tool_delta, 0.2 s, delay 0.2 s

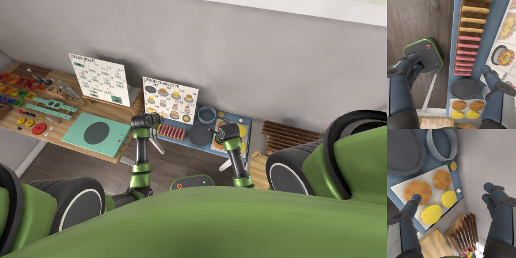R 179 751 345, 21 71 68, 36 -70 62, 119, tips 0 -69 145, 12 68 146, -12 68 146. L -226 791 366, 0 100 0, 29 0 96, 116, tips 0 67 145, 12 -66 146, -12 -66 146. Base. Camera 976, 0 91 42, 100 0 0

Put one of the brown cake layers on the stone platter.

R495471530500500500500t500500500i500500500m500500500 L500500541500500500501t500500500i500500500m500500500 B500500500
